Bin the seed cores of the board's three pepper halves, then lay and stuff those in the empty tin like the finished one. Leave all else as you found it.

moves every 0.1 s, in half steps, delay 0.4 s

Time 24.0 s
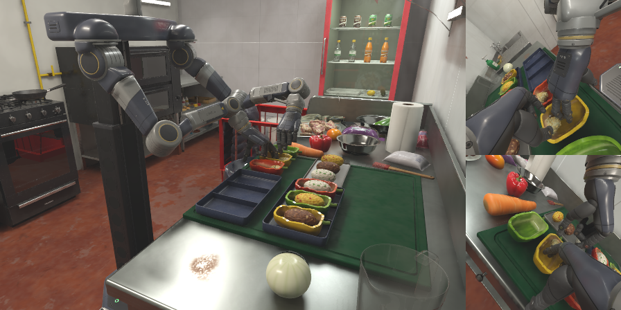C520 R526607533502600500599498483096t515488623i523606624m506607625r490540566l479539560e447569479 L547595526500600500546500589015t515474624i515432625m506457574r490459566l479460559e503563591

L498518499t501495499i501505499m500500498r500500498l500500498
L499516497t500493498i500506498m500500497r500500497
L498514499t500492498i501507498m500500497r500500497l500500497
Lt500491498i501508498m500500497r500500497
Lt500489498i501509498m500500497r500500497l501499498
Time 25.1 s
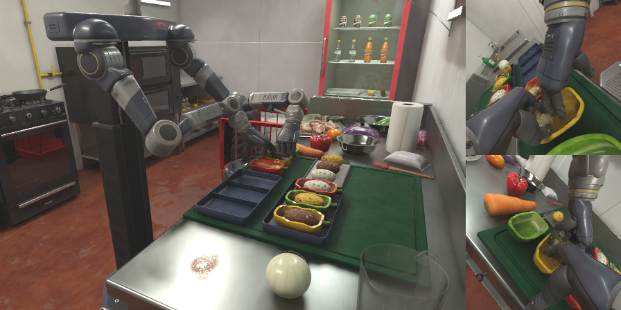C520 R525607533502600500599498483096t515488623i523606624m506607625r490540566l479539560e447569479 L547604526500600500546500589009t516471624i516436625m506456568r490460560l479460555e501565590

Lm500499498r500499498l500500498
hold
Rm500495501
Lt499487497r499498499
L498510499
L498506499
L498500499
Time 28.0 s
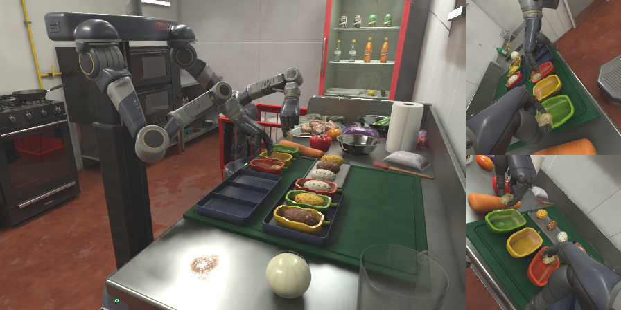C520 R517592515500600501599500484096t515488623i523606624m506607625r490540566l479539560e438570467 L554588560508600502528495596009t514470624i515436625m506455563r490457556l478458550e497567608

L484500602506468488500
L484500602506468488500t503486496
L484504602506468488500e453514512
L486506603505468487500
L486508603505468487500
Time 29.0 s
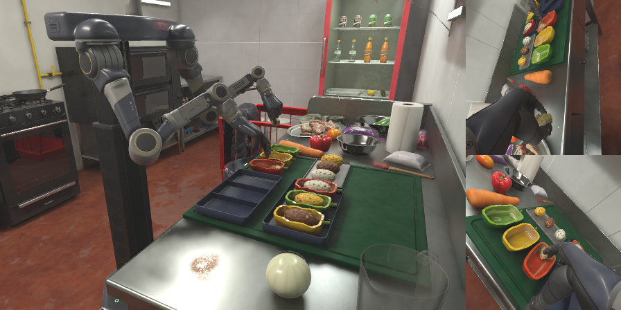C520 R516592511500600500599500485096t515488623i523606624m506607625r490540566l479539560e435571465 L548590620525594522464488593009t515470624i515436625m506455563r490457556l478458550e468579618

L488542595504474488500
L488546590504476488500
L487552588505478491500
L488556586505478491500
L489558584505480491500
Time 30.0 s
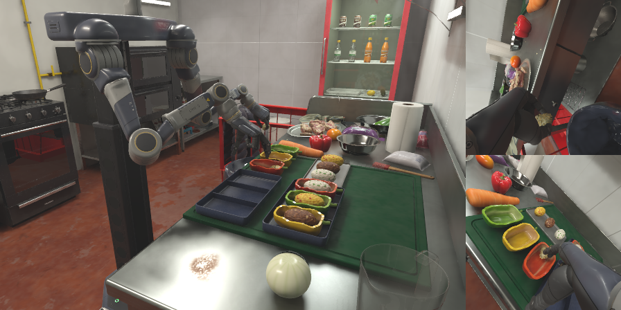C520 R516593511500600500599500485096t515488623i523606624m506607625r490540566l479539560e435571465 L542613674528586542423494564009t515470624i515436625m506455563r490457556l478458550e459582618

L493550566504484493500
L494534546503488495500
L497516523
L499502506
hold
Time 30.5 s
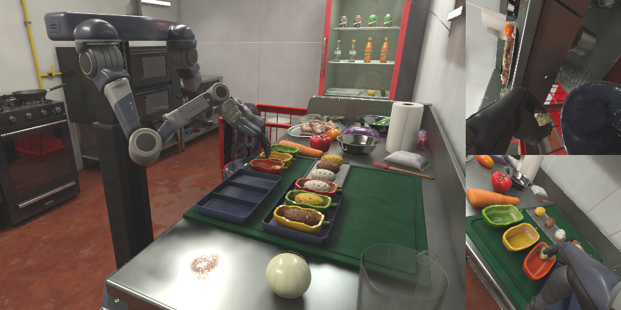C520 R516593511500600500599500485096t515488623i523606624m506607625r490540566l479539560e435571465 L539632697526583549413498549009t515470624i515436625m506455563r490457556l478458550e462578626

hold
hold
hold
hold
L500496500
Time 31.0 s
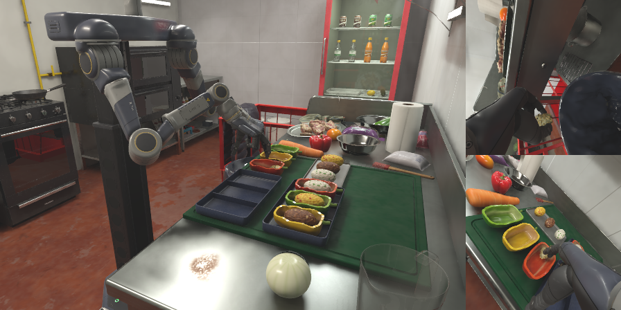C520 R516593511500600500599500485096t515488623i523606624m506607625r490540566l479539560e435571465 L539637704525582551411500545009t515470624i515436625m506455563r490457556l478458550e464575630

hold
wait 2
R496530498 Lt500493498i501507498
R496560500499502502500 Lt500499500i500501500
R496560500 L496496498t500502500i500498500
R498548499 L498492495t500503500i500497500
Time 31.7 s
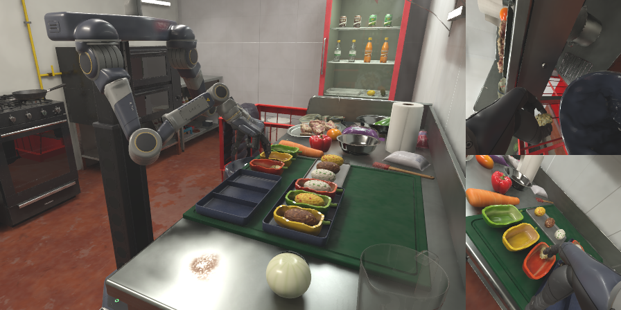C520 R516593511500600500599500485096t515488623i523606624m506607625r490540566l479539560e435571465 L539636704525582551411500545009t515470624i515436625m506455563r490457556l478458550e464574630

R496536498 L497480474499504502500t500504500i500496500
R494524499e489504499 L499464450498510504500t500506500i500495500m500501503r500501502l500501501
R494512499 L500452430498514504500m500501507r501504504l501502505
R496508500500500500500 L501444418497516505500m500502507r500501505l501501504
L501440413496516507500i500499500m500500506r500501503l501502504e491522455
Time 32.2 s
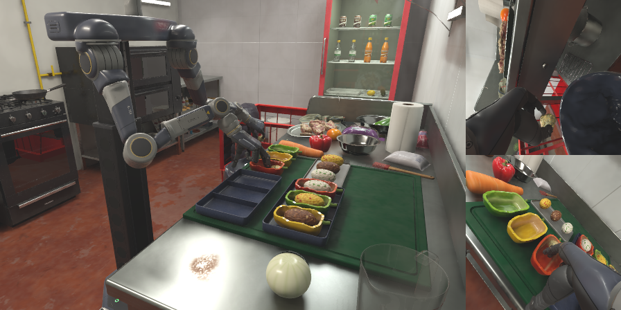C520 R515606512499600500599501484096t515488623i523606624m506607625r490540566l479539560e430575468 L539635703525582551411500545013t515473624i515433625m506455563r490457556l478458550e464575630

Rm500498501 L501440415498516508500m500500502r500499504l500501504
L501442415498516508500m500500502l500500504
Rm500499502 L501440415496516507500m500500502r500499503
L501440413496516507500m500500502r500500502l501500502
L501442413496518507500m500500502
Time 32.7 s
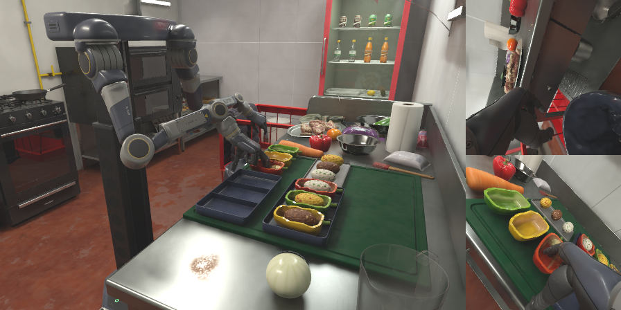C520 R515608512501600499599498484096t515488623i523606624m506607624r490540566l479539560e429576468 L540621682528584546418496557020t515478624i515429625m506457571r490459561l479461556e459582618

Rm501499501 L502444411496518507500r500501501
L502450409495518509500r500501501
L502454407495520509500m500499501
L502456407495522509500
L502462403495524509500e506498510
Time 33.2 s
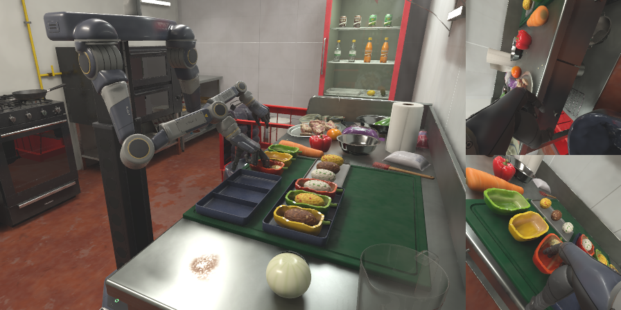C520 R515607512502600499599498484096t515488623i523606624m506607626r490540566l479539560e429576468 L540605658529587540428492569020t515478624i515428625m506457573r490459565l479461560e457584611

L502466403495524509500e508496511
L502470403497524510500e516494508
R496506500 L503476401496524512500
Rm500499500 L502482398495526511500
L502486398495528511500
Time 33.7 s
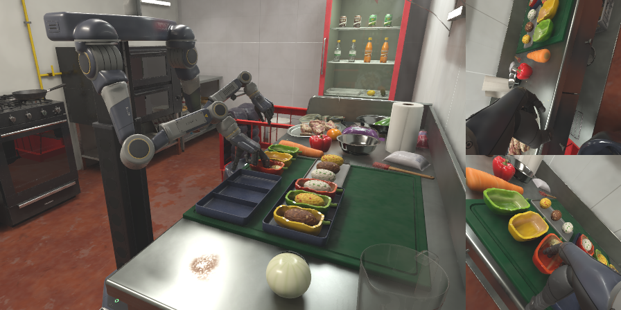C520 R515607512502600499599498484096t515488623i523606624m506606626r490540566l479539560e429576468 L541594631528591531445489583020t515478624i515428625m506456574r490460566l479461560e459585610

L502490398495528511500
L502492398495526511500
L502494398496528512500
L505496397496528512500
L503496396495528511500
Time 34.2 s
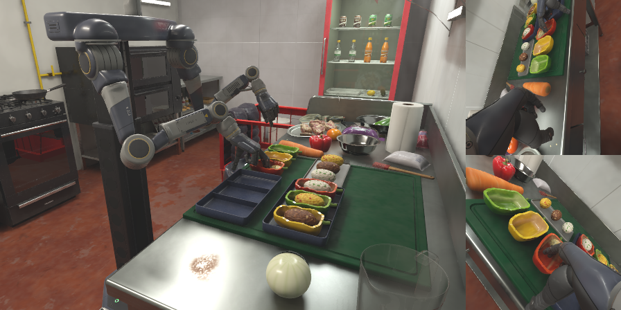C520 R515607512502600499599498484096t515488623i523606624m506606625r490540566l479539560e429576468 L542588603525595521469487594021t515478624i515428625m506456574r490460566l479461560e465583611

Rm501499501 L502496398495528511500
L502496398495528511500
L503496396495528511500
L503496396495528511500e558470478
L505496397495528511500
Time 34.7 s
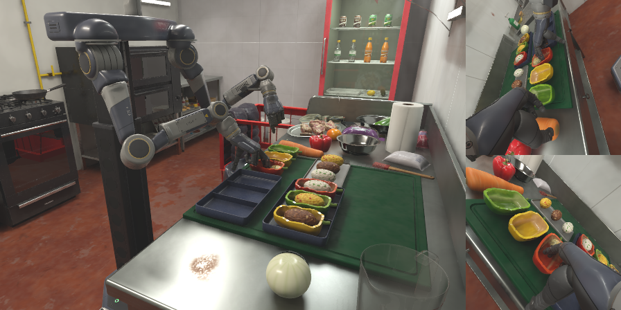C520 R515607512502600499599498484096t515488623i523606624m506607625r490540566l479539560e429576468 L543587573518598512496489599021t515478624i515428625m506456574r490460566l479461560e476579610

L504496399495526511500
L501498397495526511500
L494502396495524509500
L488506400496520507500
Rm500499500 L478510401497514505500
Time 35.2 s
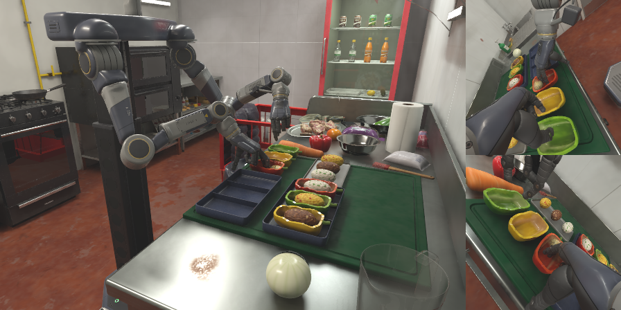C520 R515607512502600499599498484096t515488623i523606624m507607625r490540566l479539560e429576468 L544587544509600504524494597021t515478624i515428625m506456574r490460566l479461560e492572604

L472514405498508504500
L472514423497504501500
L478512446
Rm499498501 L487506473
L495502493500500500500
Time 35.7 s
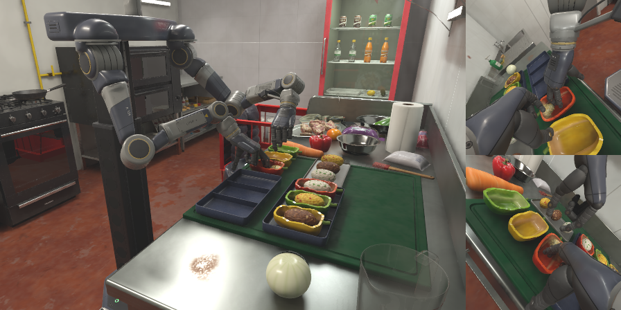C520 R515607511502600499599498484096t515488623i523606624m507607625r490540566l479539560e428576468 L540589515501600501542499591021t515478624i515428625m506456574r490460566l479461560e502564588

hold
hold
Rm500498502
hold
L499510502t500495500i500504500
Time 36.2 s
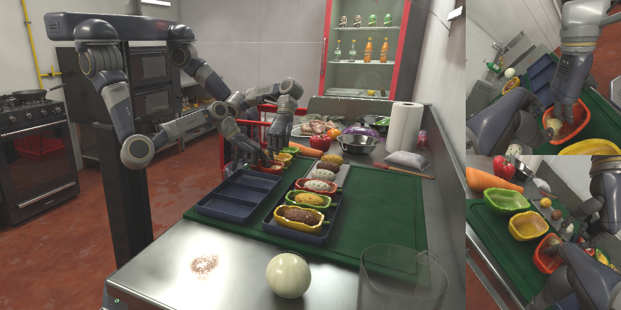C520 R515608512502600499599498484096t515488623i523606624m506607625r490540566l479539560e428576468 L536591505500600500543500590021t515478624i515428625m506456574r490460566l479461560e502563581

Rm500498501 L501530503
L501544503499500502500
Rm500497500 L499546502t500497500i500504500
L498538499t500499500i500501500
L498528499t500494499i500506499m500500498r500500499l500500499
L497520501t500499500i500501500m500500499r500500501l500499500
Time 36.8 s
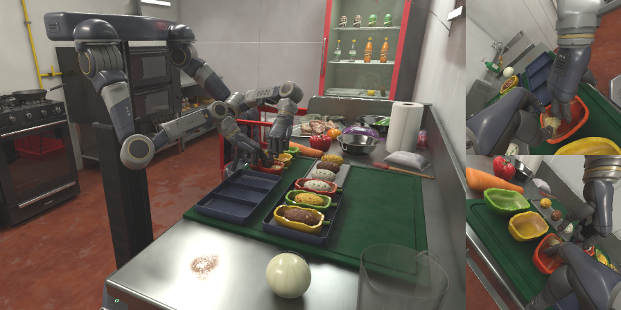C520 R515607512502600499599498484096t515488623i523606624m506607626r490540566l479539560e428576468 L537595506500600500543500590015t515474624i515431625m506456574r490460566l479461560e502564582

L499516502t500494499i500506499m500500499r500500499l500500499
L499514502t501489497i501510497m500500497r500500497l500500497
Lt501487496i502512496l501500497
L500508500m500500497r500500497
Lm500500497r500500497l501499498
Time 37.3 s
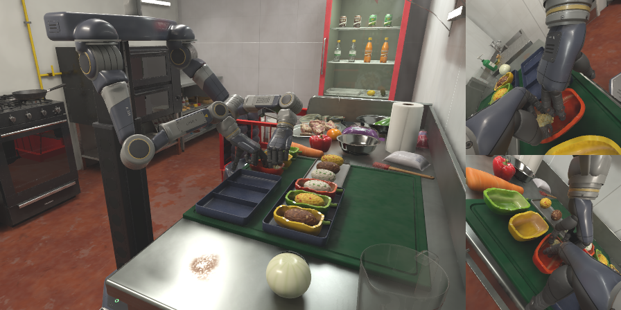C520 R515607512502600499599498484096t515488623i523606624m506607625r490540566l479539560e428576468 L537604506500600500544501590011t515472624i516435625m506456573r490460566l479461559e499566582

Lm500500497l500500498
Rm500496502 Li501510497m500500497r500500497l500500498
Lm500500497l500500498
Lm500500497r500499497l500499498
Rm500496501
